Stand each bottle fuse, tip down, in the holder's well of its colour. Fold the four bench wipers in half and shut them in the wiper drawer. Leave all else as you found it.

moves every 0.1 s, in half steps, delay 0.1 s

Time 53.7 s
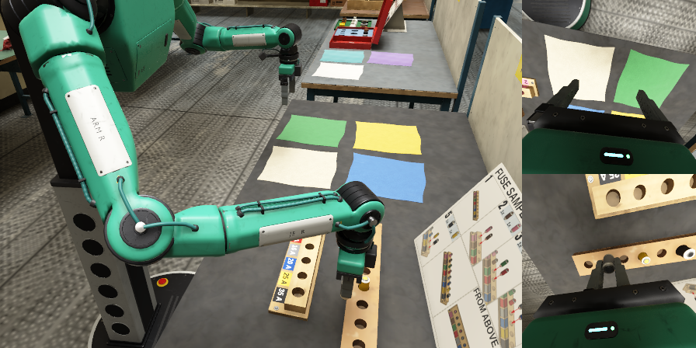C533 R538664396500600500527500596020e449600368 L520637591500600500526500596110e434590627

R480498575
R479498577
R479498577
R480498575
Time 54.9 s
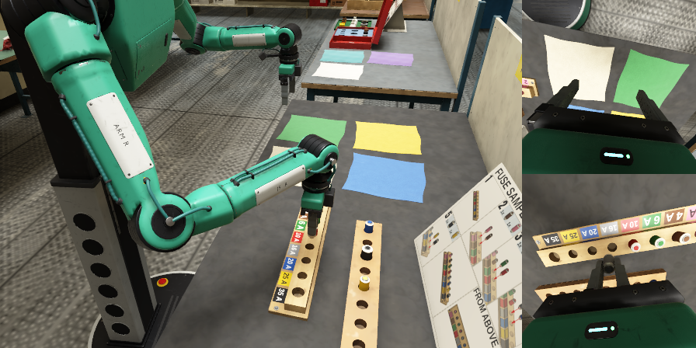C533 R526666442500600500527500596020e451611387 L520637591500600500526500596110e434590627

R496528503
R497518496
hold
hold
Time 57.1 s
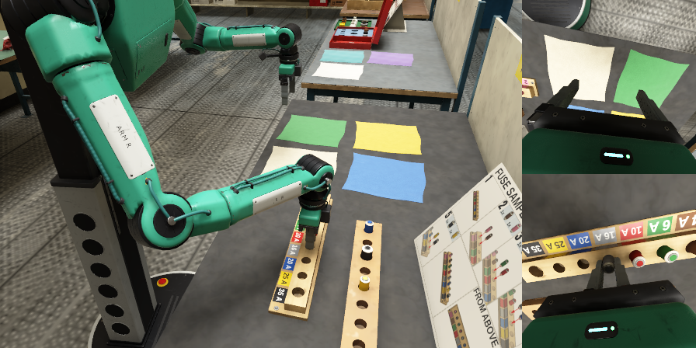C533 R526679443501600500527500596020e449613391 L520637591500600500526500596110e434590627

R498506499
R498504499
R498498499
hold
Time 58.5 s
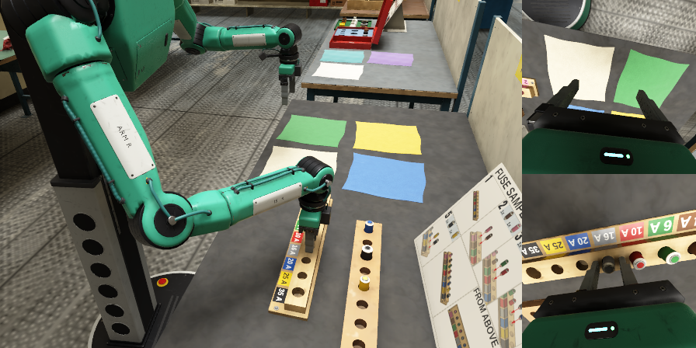C533 R526680443501600500527500596037e449614391 L520637591500600500526500596110e434590627

R497484496
R497468496
R498452499
R504446502502498501500
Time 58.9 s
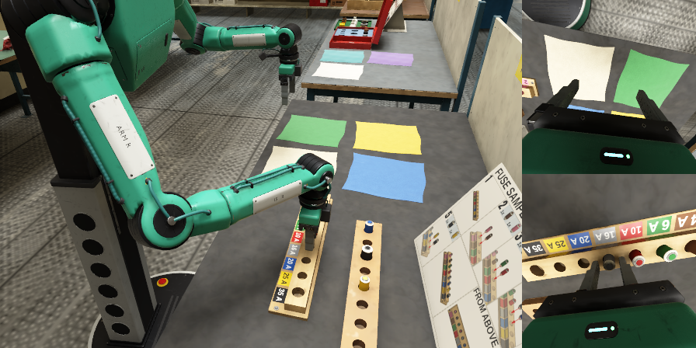C533 R526676443501600500527500596037e450613389 L520637591500600500526500596110e434590627

R517454506
R532466512
R548480520
R560492524
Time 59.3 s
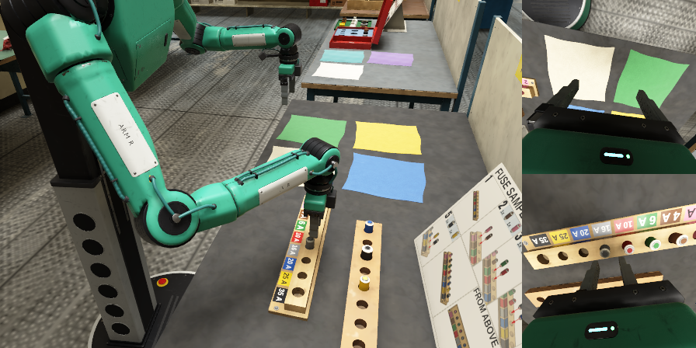C533 R531667445500600500526499597037e456611392 L520637591500600500526500596110e434590627

R564498524
R564498524
R564498524
R564498524
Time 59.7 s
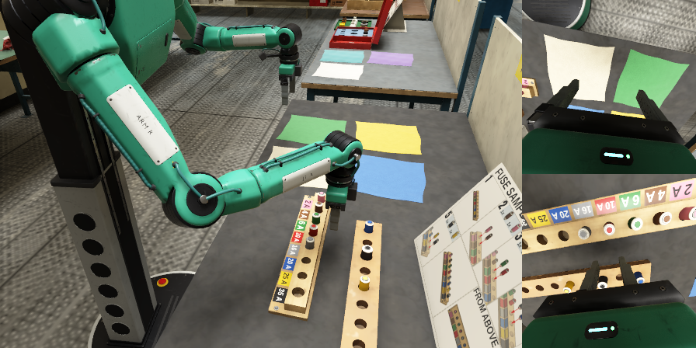C533 R545667451500600500526500596037e468607403 L520637591500600500526500596110e434590627

R564498524
R565498527
R561500525
R556504522
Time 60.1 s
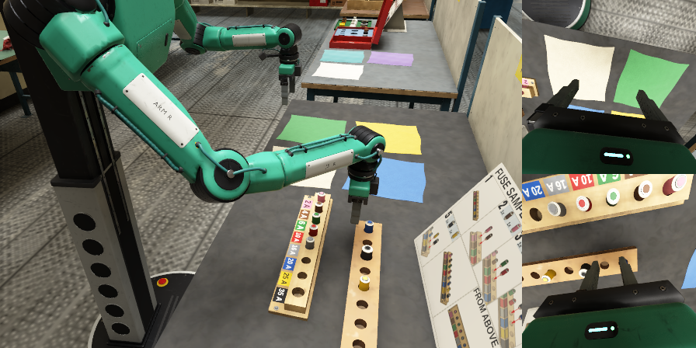C533 R560667457500600500526500597037e479600415 L520637591500600500526500596110e434590627

R544520516
R529536510
R510548503
R501548498
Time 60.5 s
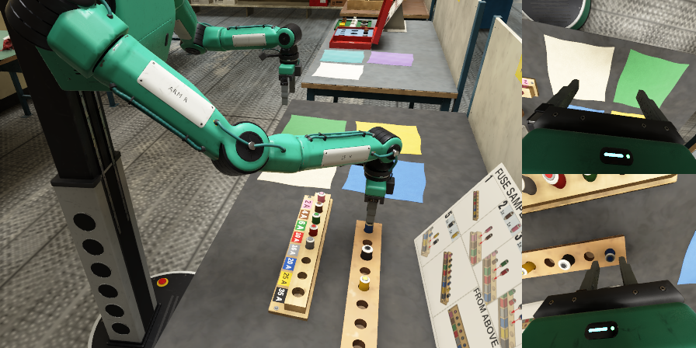C533 R568673460500600500526500597037e485594425 L520637591500600500526500596110e434590627

R497540496
R498528499
R496514498
hold
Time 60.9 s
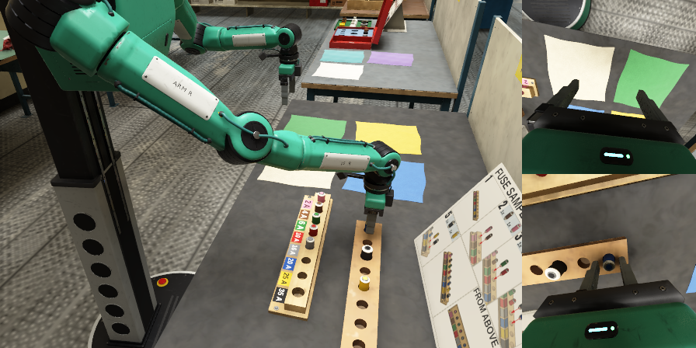C533 R569682460500600500526500597037e486593430 L520637591500600500526500596110e434590627

R496498498
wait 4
R496496498
hold
R495496497
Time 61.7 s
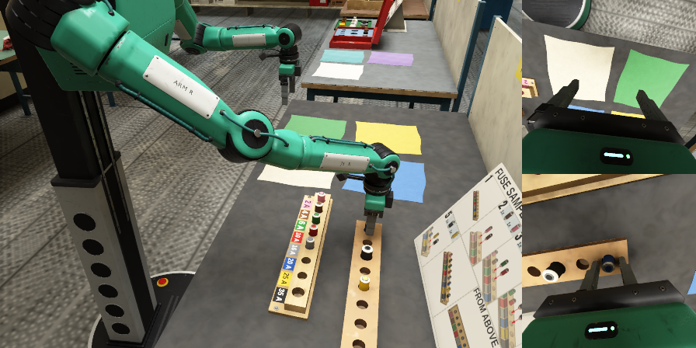C533 R569682460500600500526500597037e486593430 L520637591500600500526500596110e434590627

hold
hold
hold
R498498499500500500495
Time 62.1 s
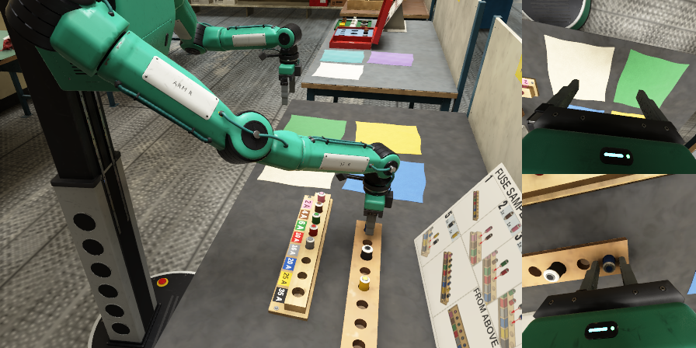C533 R568682460500600500526500597037e486593430 L520637591500600500526500596110e434590627

hold
R496496498
R496496498500502500495
hold
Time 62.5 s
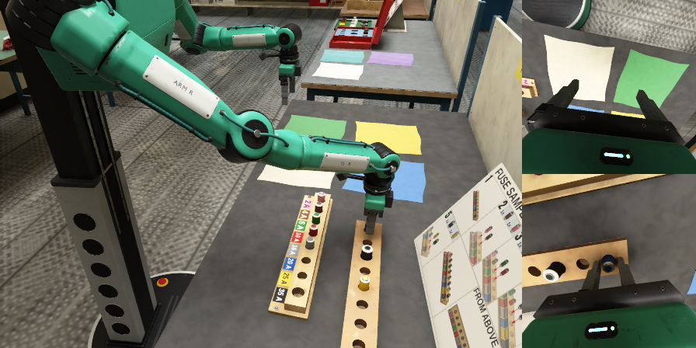C533 R568682460500600500527500596027e486593430 L520637591500600500526500596110e434590627

R496496498500500500495
hold
R496498498500500500495
hold
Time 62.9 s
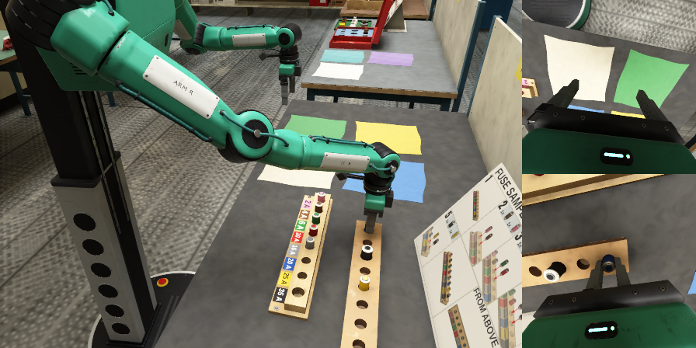C533 R568681460500600500527500596021e487593430 L520637591500600500526500596110e434590627

R496498498500500500495
hold
R496498498500500500495
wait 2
R496482498
R496464498
R496446498
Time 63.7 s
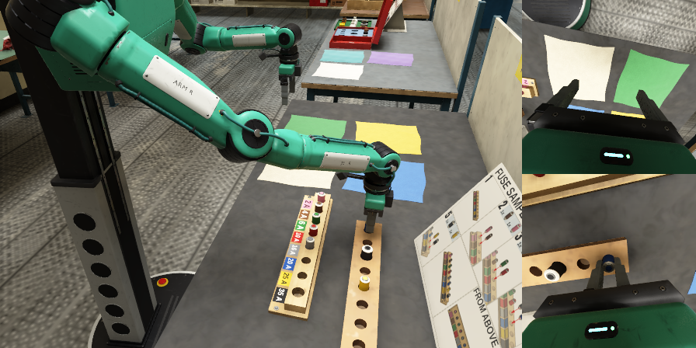C533 R569679460500600500527500596020e486594428 L520637591500600500526500596110e434590627

R493438496501500498500e495504461
R487440491e491506455
R475448483
R457466474
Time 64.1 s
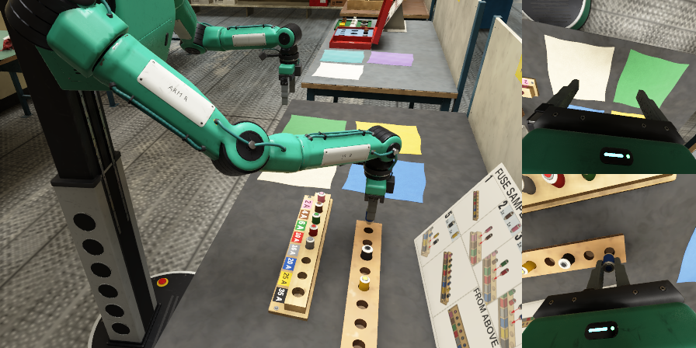C533 R567667459501600500527500596020e483597417 L520637591500600500526500596110e434590627

R444482465
R436494458
R434498457
R432500456
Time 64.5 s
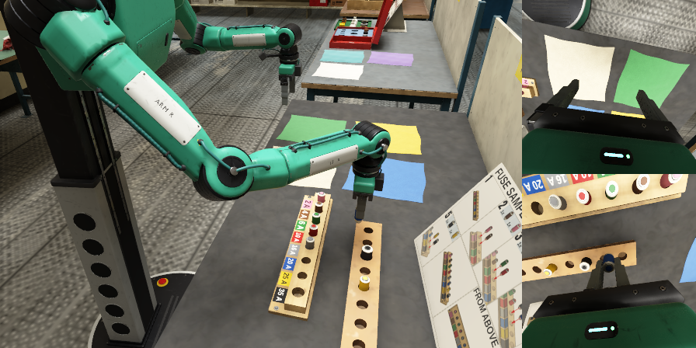C533 R555664452501600500527500596020e472604404 L520637591500600500526500596110e434590627

R432500456
R432500456
R432500456
R432500456
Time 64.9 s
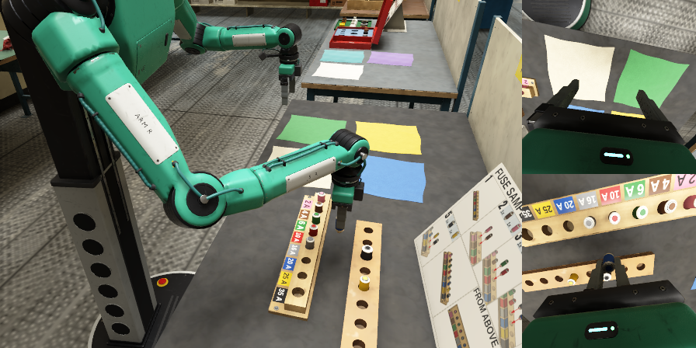C533 R541664443501600500527500596020e460608392 L520637591500600500526500596110e434590627

R432500456
R432500456e449502447
R435502460
R453514469
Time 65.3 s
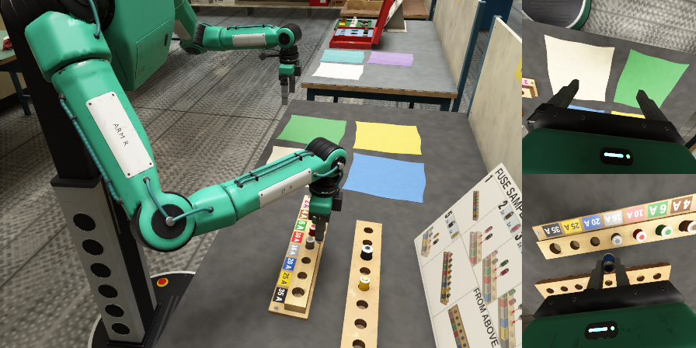C533 R527664433501600500527500596020e448610381 L520637591500600500526500596110e434590627

R472526481
R487532491
R495530497
R500516500
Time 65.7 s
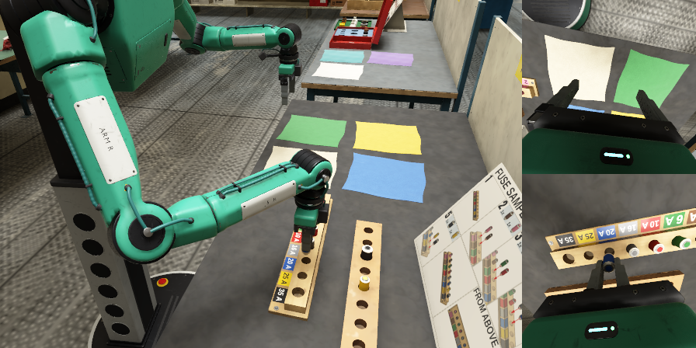C533 R522670430500600500527500596020e444611379 L520637591500600500526500596110e434590627

R498504499
hold
hold
R498498499
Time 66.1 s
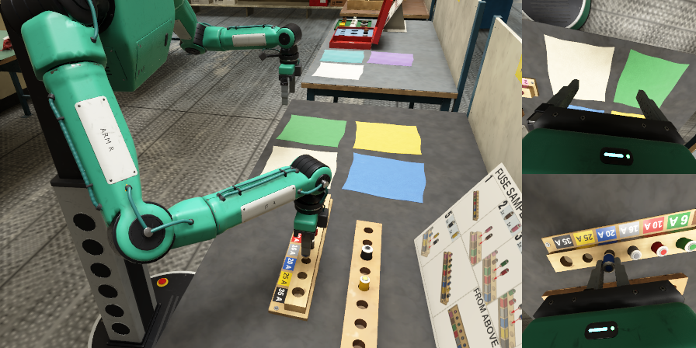C533 R522671430501600500527500596020e444611379 L520637591500600500526500596110e434590627

hold
R500498500
R500500500
hold
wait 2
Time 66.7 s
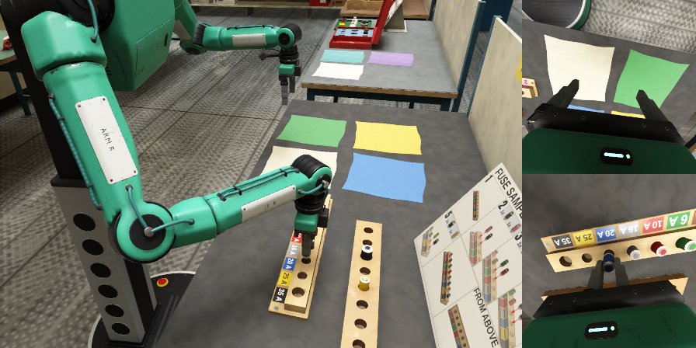C533 R522672430501600500527500596020e444611380 L520637591500600500526500596110e434590627

hold
R498502499
R498506499
R498508499
R498508499
R498510499
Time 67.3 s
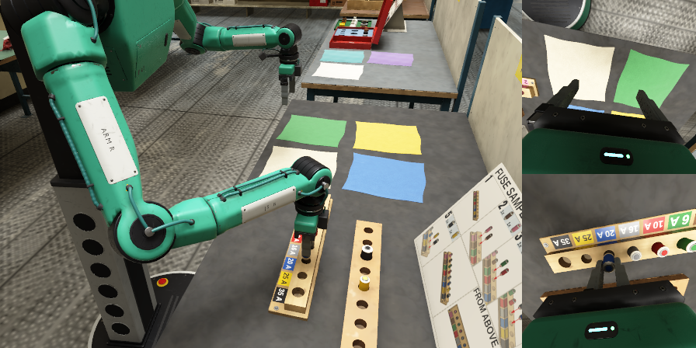C533 R522673430500600500527500596020e444611380 L520637591500600500526500596110e434590627

R498510499
R498510499
R498510499
R498510499
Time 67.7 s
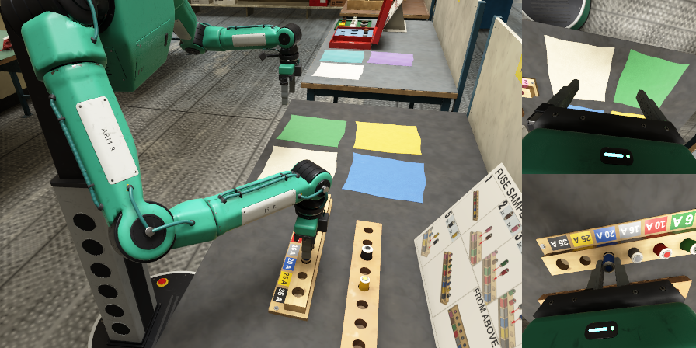C533 R523676430500600500527500596020e444612381 L520637591500600500526500596110e434590627

R498510499
R498510499
R498510499
R498510499
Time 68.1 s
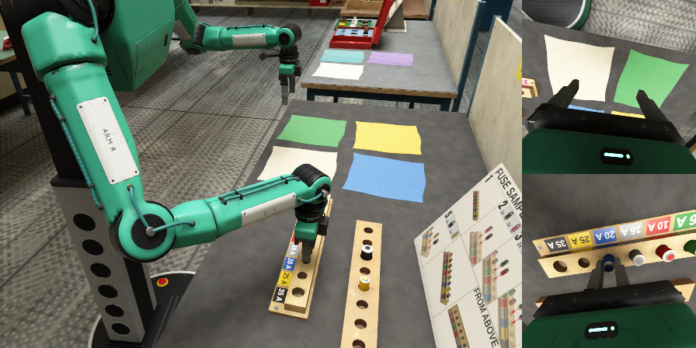C533 R523678430500600500527500596020e443612382 L520637591500600500526500596110e434590627

R498508499
R498506499
R498504499
R498498499
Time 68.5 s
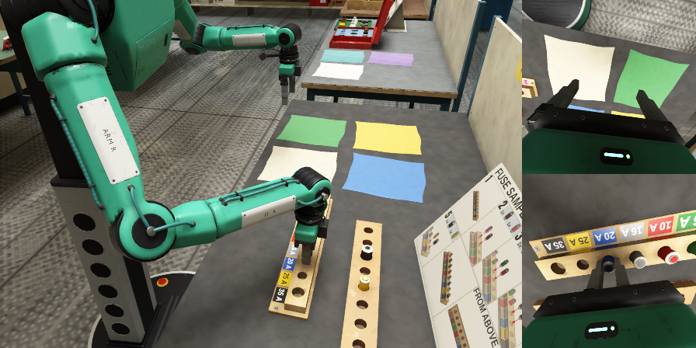C533 R523680430500600500527500596020e444612382 L520637591500600500526500596110e434590627

hold
hold
hold
hold
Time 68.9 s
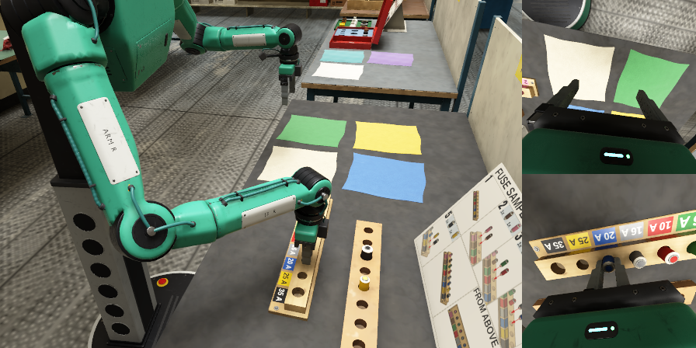C533 R523680430500600500527500596020e443612382 L520637591500600500526500596110e434590627

hold
R496498498500500500517
hold
hold
hold
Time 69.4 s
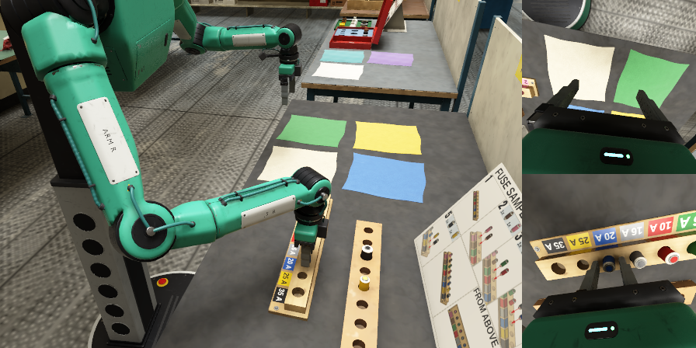C533 R523680430500600500527500596037e443612382 L520637591500600500526500596110e434590627

hold
hold
R498484499
R499468497
R502454496499500502500
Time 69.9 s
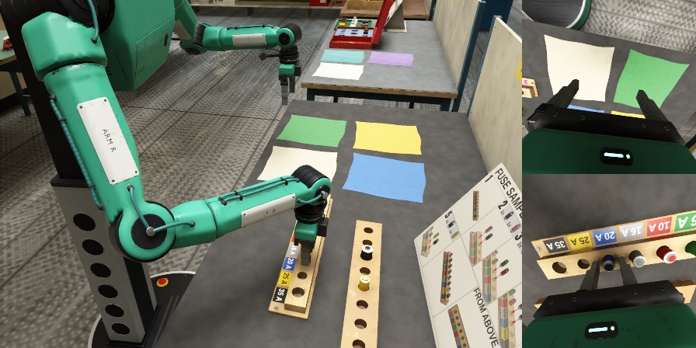C533 R523676430500600500527500596037e443612381 L520637591500600500526500596110e434590627

R503450495
R515456488
R530468477
R546484467
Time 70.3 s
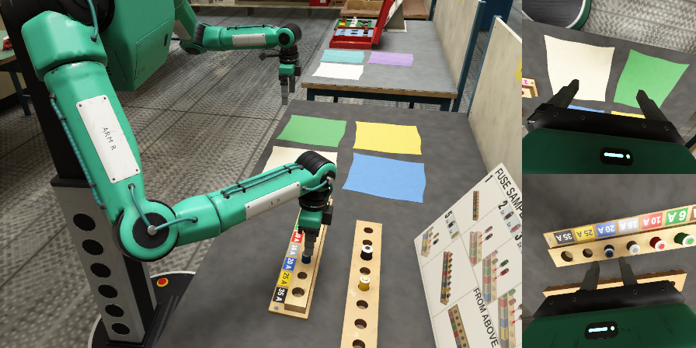C533 R526668428500600500527500596037e447609380 L520637591500600500526500596110e434590627

R555494463
R558498462
R559498460
R559498460
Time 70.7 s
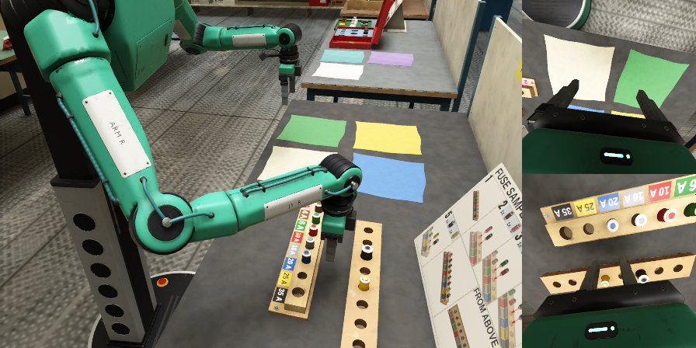C533 R539667420499600500527500596037e455606381 L520637591500600500526500596110e434590627

R556500461
R553502462
R550508465
R538522474
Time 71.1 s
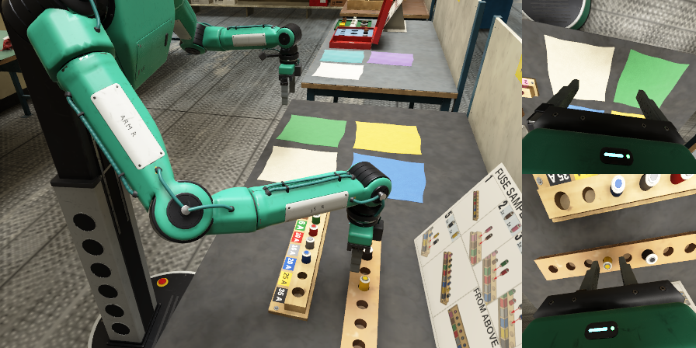C533 R551668412499600500527500596037e463602383 L520637591500600500526500596110e434590627

R523538482
R509546491
R502548496
R496540498
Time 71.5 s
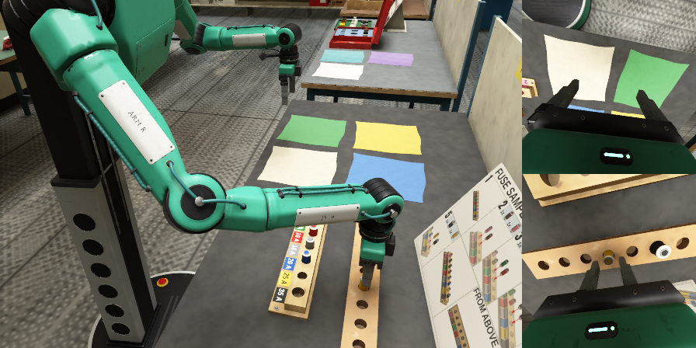C533 R555678410499600500527501596037e466602388 L520637591500600500526500596110e434590627

R496530500
R498514499
R498504499
R498498499
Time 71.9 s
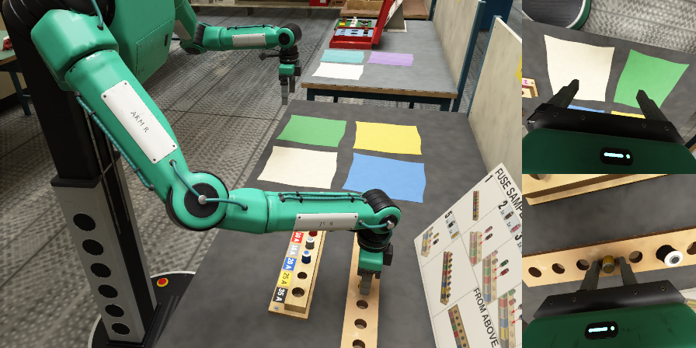C533 R554682410499600500527501596037e467603390 L520637591500600500526500596110e434590627

hold
R496498498500500500495
hold
hold
R498498499501500498495
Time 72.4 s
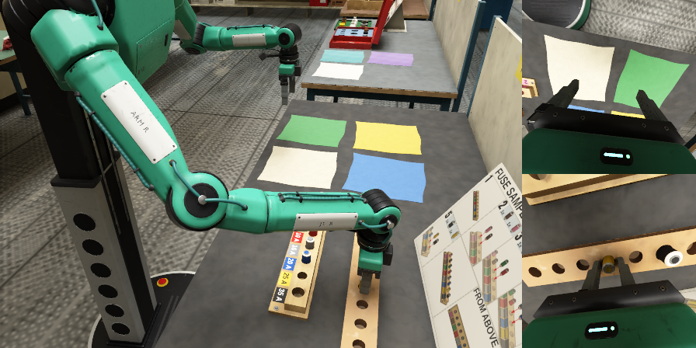C533 R554682410499600500527501596032e467603390 L520637591500600500526500596110e434590627

hold
R498498499500500500495
hold
R498498499500500500495
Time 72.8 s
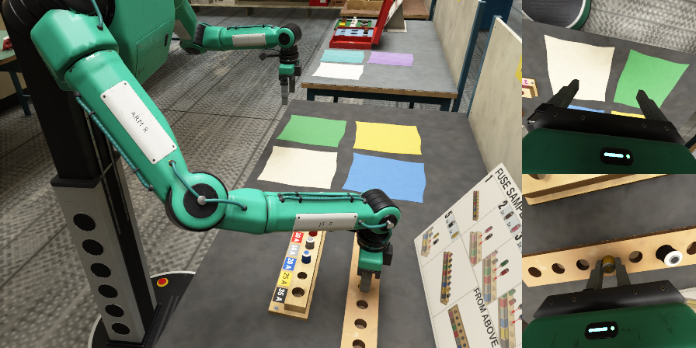C533 R554682410500600500527500596022e467603390 L520637591500600500526500596110e434590627

hold
R496498498500500500495
hold
R498498499500500500495
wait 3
R498482499
R498466499
